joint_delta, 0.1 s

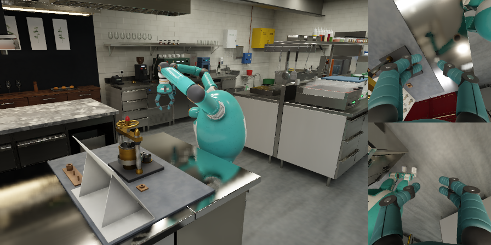R joints 133 97 -104 105 117 -101 113, 364 -382 257, -1 -1 -100, 16 -99 0, 37, tips 0 -28 145, 12 26 147, -12 27 147. L joints 129 96 -84 113 -55 109 -114, 313 322 306, 0 1 -100, -95 -31 0, 31, tips 0 25 145, 12 -24 146, -12 -23 146. Torso joints 485. Base. Camera 35 1742 658, 11 -95 -30, -99 -11 0

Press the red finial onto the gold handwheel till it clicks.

R500500500500500500500501t500500500i500500500m500500500 L500498501502502498504501t500499500i500500500m500499500 B500500500
